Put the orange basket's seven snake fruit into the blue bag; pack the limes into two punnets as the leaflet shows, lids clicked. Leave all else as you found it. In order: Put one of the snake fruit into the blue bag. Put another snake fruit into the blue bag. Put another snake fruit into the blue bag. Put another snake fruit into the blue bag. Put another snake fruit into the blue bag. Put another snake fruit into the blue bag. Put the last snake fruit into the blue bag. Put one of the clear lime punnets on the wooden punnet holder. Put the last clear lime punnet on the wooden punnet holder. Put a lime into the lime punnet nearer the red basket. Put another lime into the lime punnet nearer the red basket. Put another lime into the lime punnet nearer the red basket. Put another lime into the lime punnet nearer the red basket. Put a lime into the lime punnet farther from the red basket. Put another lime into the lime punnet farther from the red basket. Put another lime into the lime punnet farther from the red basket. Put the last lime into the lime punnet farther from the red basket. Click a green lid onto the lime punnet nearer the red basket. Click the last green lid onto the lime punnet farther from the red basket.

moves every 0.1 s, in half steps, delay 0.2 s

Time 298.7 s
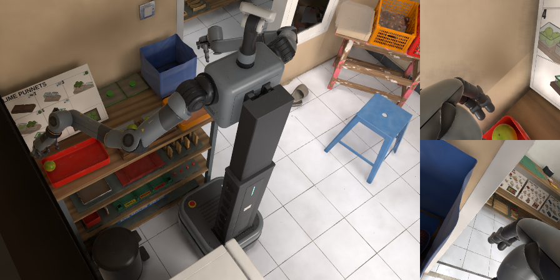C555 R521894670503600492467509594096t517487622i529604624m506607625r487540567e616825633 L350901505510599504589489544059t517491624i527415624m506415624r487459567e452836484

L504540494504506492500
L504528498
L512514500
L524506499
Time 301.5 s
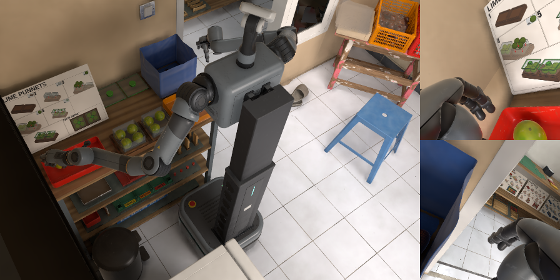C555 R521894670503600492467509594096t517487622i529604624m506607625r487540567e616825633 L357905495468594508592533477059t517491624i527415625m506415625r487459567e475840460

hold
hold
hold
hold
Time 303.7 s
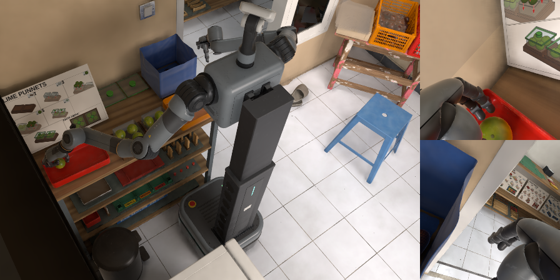C555 R521894670503600492467509594096t517487622i529604624m506607625r487540567e616825633 L356920504500600500597500525059t517491624i527415625m506415625r487459567e462845483

Lt500498500i500501500m500503500
Lt500492500i499507500m500509500
Lt500488500i499510500m500512500
Lt500489500i499510500m500507500
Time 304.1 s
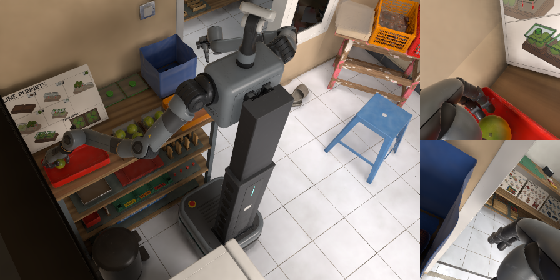C555 R521894670503600492467509594096t517487622i529604624m506607625r487540567e616825633 L356920504500600500597500525054t517489624i527417625m506418625r487459567e462845483

Lt500501500
Lt501498499i500502499m500503499
Lt501492499i500504499m500505498r500500497
Lt501485498i500505499m500506498
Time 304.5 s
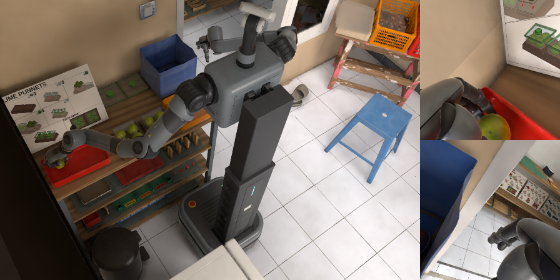C555 R521894670503600492467509594096t517487622i529604624m506607625r487540567e616825633 L356920504500600500597500525044t516486624i526425625m506425625r487459567e462845483

Lr500500497
Lt501486498i499508499m500507499r500500497
Lr500500497
Lr500500497
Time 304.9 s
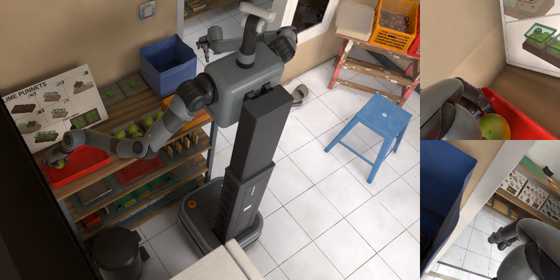C555 R521894670503600492467509594096t517487622i529604624m506607625r487540567e616825633 L356920504500600500597500525041t516483624i526425625m506426625r487459563e462845483

Lt501486498m500507498r500500497
hold
Lr500499497
hold
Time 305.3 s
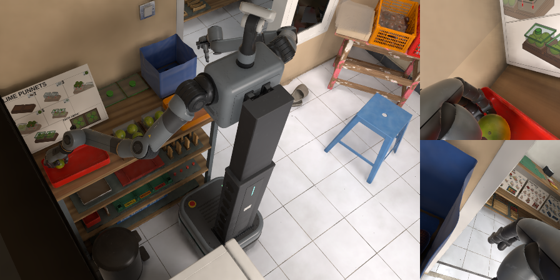C555 R521894670503600492467509594096t517487622i529604624m506607625r487540567e616825633 L356920504500600500597500525041t516483624i526426625m506427625r487459559e462845483

hold
L500496500r500499499
L500478500
L504458502
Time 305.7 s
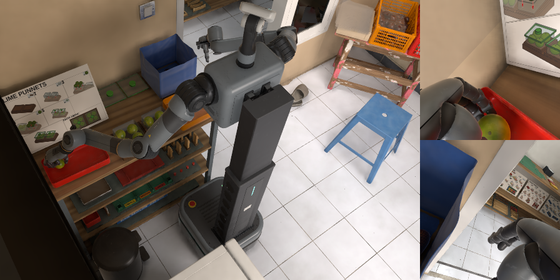C555 R521894670503600492467509594096t517487622i529604624m506607625r487540567e616825633 L356920504500600500597500525041t516483624i526426625m506427625r487458557e462845483

L524442509500502498500
L549436521500506496500
L571444532500510494500
L587458542500512492500e539498453
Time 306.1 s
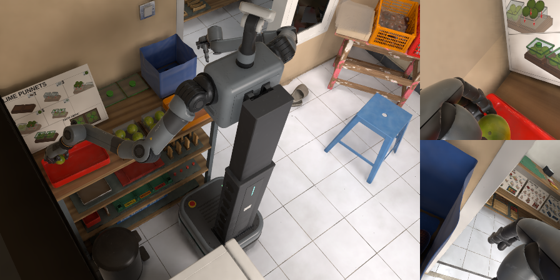C555 R521894670503600492467509594096t517487622i529604624m506607625r487540567e616825633 L361908507501600500597499523041t516483624i526426625m506427625r486458557e466844475

L593468546500512492500e539498459
L593472548500510492500e539502469
L593476548500510492500e537504475
L595478548502512492500e535502479
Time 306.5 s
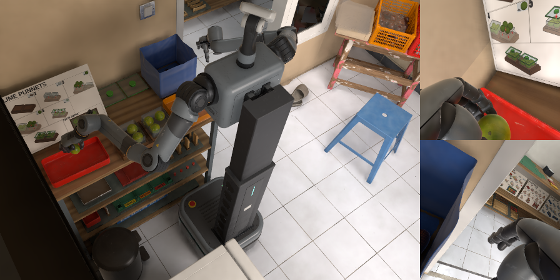C555 R521894670503600492467509594096t517487622i529604624m506607625r487540567e616825633 L381900516505600499599495515041t516483624i526426625m506427625r486458557e475844466

L597480546500512492500e534502483
L597482548500510492500e530504487
L595484548500510490500
L595486548500512490500
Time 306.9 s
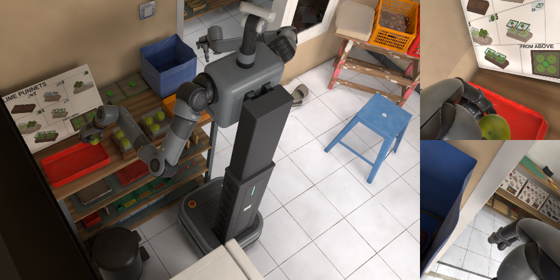C555 R521894670503600492467509594096t517487622i529604624m506607625r487540567e616825633 L402896527510600499599490507041t516483624i526426625m506427625r486458557e483845462

L595488550502512492500
L595490548502510492500
L597490548500510492500e516506502
L597492550500512492500e510506504
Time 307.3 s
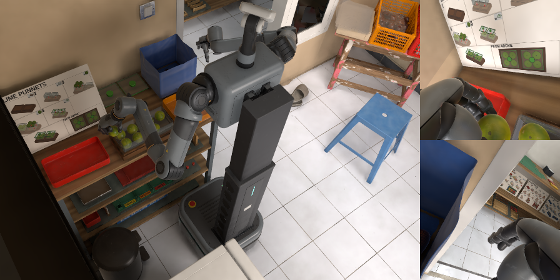C555 R521894670503600492467509594096t517487622i529604624m506607625r487540567e616825633 L422893537515599498599485498041t516483624i526426625m506427625r486458557e489847461

L595494550500512492500e512510510
L595496548500512492500e512514514
L595500548500512492500e510516518
L595504548500510492500e509518522
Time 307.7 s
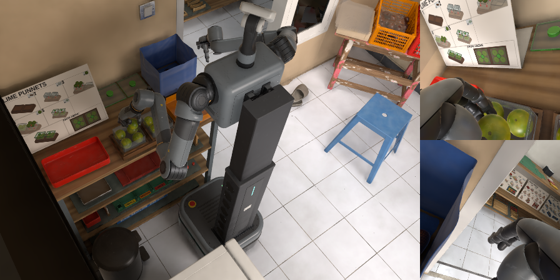C555 R521894670503600492467509594096t517487622i529604624m506607625r487540567e616825633 L444892548520598496597480490041t516483624i526426625m506427625r486458557e492849463

L593508548500510492500
L591518548502512492500
L577540540502510494500
L557558529500508494500
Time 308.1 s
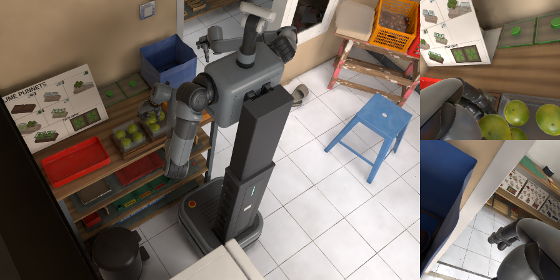C555 R521894670503600492467509594096t517487622i529604624m506607625r487540567e616825633 L465894558524597495595475482041t516483624i526426625m506427625r486458557e494853468

L532560515
L512554504
L504544500e498498496
L504532498t501489498i500505499m500504499
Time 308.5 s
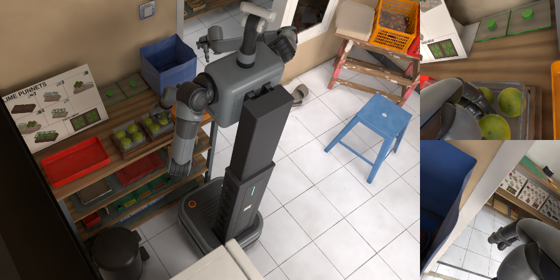C555 R521894670503600492467509594096t517487622i529604624m506607625r487540567e616825633 L473906562527596493594473478040t516483624i526426625m506427625r486458557e497855471

L504518498t500496500i500502500m500501500
Lt500501500i500499500m500499500
Lt500502500i500499500m500499500
Lt500502500i500498500m500498500
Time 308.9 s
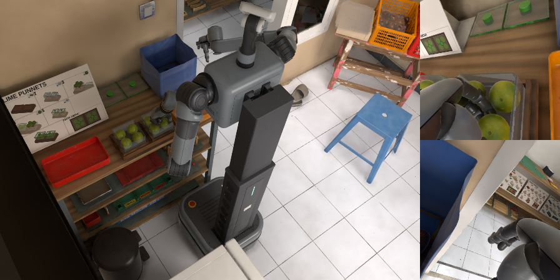C555 R521894670503600492467509594096t517487622i529604624m506607625r487540567e616825633 L474911562527596494594473478042t516484624i526425625m506426625r486458557e496854470

Lt500503500i500498500m500498500
L502500500500502500500t499504500i500497500m500497500
Lt499505500
Lt499506500
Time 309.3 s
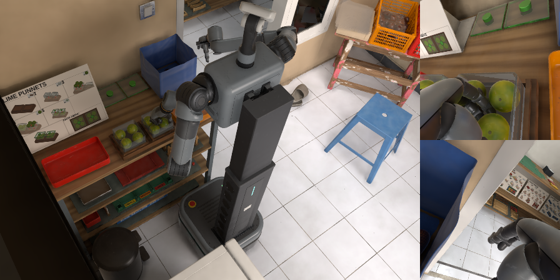C555 R521894670503600492467509594096t517487622i529604624m506607625r487540567e616825633 L474911562527596494594472478045t517484624i526422625m506423625r486458557e496854470

Lt498506500
Lt498507500m500498500
Lm500497499
Lt497508499
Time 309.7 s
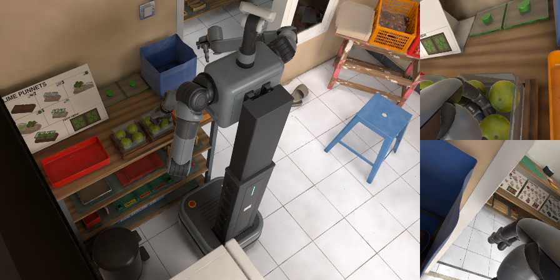C555 R521894670503600492467509594096t517487622i529604624m506607625r487540567e616825633 L474911562527596493594472478046t518485624i526421625m506423625r486458557e496854470

hold
Lt497509499
Lt497510500
Lm500496501
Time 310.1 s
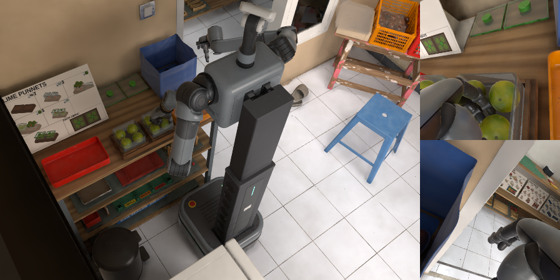C555 R521894670503600492467509594096t517487622i529604624m506607625r487540567e616825633 L474911562527596494594473478047t517486623i526421625m506423624r486458557e496855470

Lt496510500i500499499
hold
Lt496511500
Li500499500
Lt496512500
L502498498t495512499m500496501
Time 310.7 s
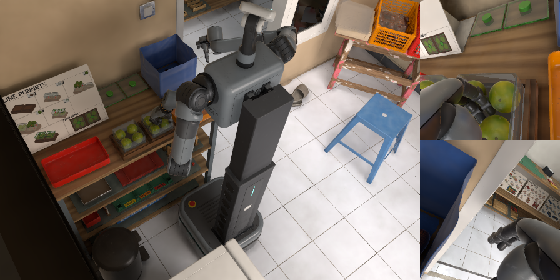C555 R521894670503600492467509594096t517487622i529604624m506607625r487540567e616825633 L474911562527596494594473479048t517486624i527421624m506423624r486458557e496855470

L502482498t495513499i500500501
L502462496
L500442498502504500500t495512499
L492434504502508502500t499503500i500499500r500502510
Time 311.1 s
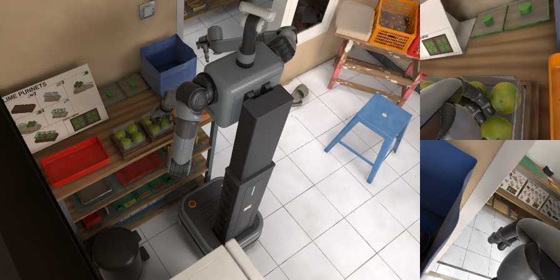C555 R521894670503600491467509594096t517487622i529604624m506607625r487540567e616825633 L473907562527596494594473478054t516490624i527420625m506419625r486458557e496854470

L465442521502514504500t502496500i500501499m500502499
L435456542504518506500t504488500i500503499m500504498r500501506e445506533
L419476556504522508500t503496500i500499500m500501499r500500502
L413492558504522508500t501499500i500499500r500500501
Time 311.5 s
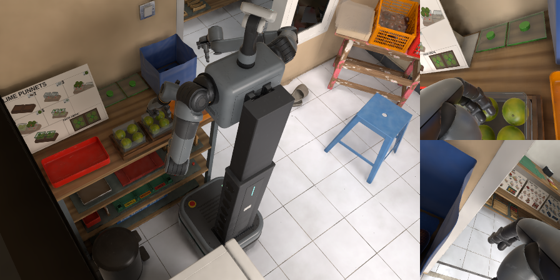C555 R521894670503600492467509594096t517487622i529604624m506607625r487540567e616825633 L466895567523597494592476469053t515491623i526422624m506421624r487460566e490855474

L413500558506522508500t500498500i500498500
L417506556506522508500
L417510554506522508500
L415512556506522508500e447486537
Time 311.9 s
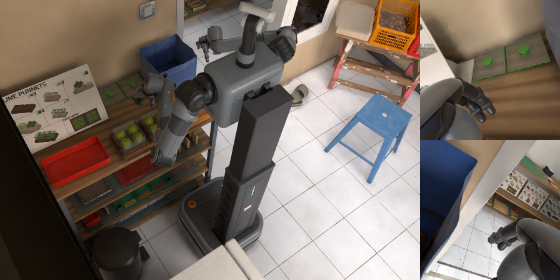C555 R521894670503600492467509594096t517487622i529604624m506607625r487540567e616825633 L447894580517598493586482453051t517488623i527420624m506420624r487460567e477855483

L413516556506522508500e449484539
L413520556506522508500e455484541
L415520556506522510500e459484545
L417520556506522510500e461482549
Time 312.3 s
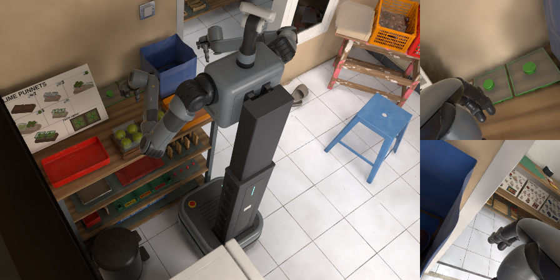C555 R521894670503600492467509594096t517487622i529604624m506607625r487540567e616825633 L428898592511599494578488438050t517487623i527420624m506420624r487460567e466852493

L419522554506522508500
L417524554508520508500
L419526552508520508500
L425524550506520508500
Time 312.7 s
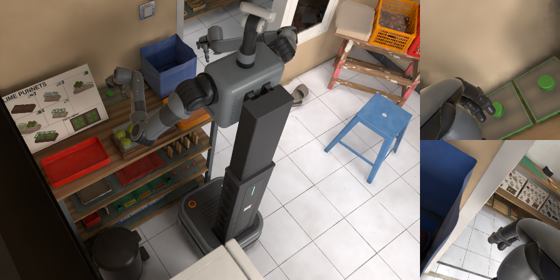C555 R521894670503600492467509594096t517487622i529604624m506607625r487540567e616825633 L409902604505600497567494426050t517487623i527420624m506420624r487460567e458847505

L443518537504514508500
L463512525504510506500
L484508512
L496502502
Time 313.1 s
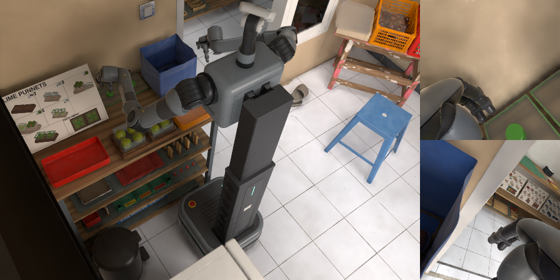C555 R521894670503600492467509594096t517487622i529604624m506607625r487540567e616825633 L396907613501600500558499419050t517487623i527420624m506420624r487460567e454843517

hold
hold
hold
hold
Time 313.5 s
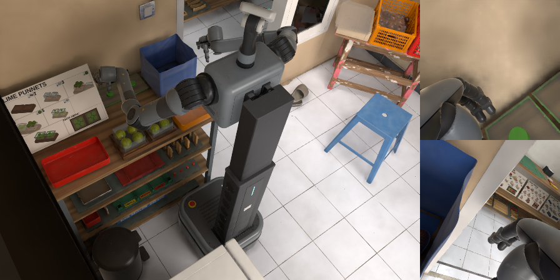C555 R521894670503600492467509594096t517487622i529604624m506607625r487540567e616825633 L395907613500600500558500418050t517487623i527420624m506420624r487460567e454843517

hold
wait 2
L506518504
L510538510
L512554512
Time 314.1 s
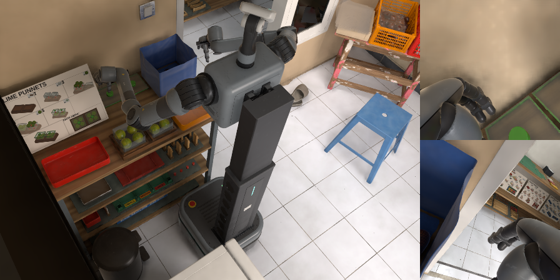C555 R521894670503600492467509594096t517487622i529604624m506607625r487540567e616825633 L396908613500600500558500418050t517487623i527420624m506420624r487460567e454843518

L510562512
L506552506
L502534502
L500516500
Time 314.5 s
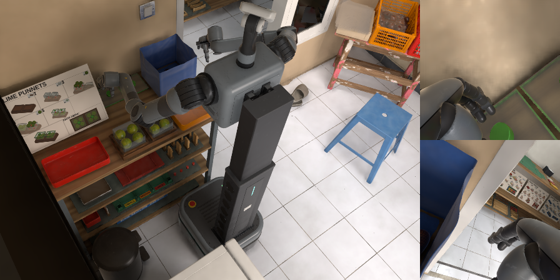C555 R521894670503600492467509594096t517487622i529604624m506607625r487540567e616825633 L398921616500600500558500418050t517487623i527420624m506420624r487460567e458845524

hold
hold
Lt500497500i500503500m500502500
Lt500491500i499508500m500508500
Lt500488500i499512500m500511500
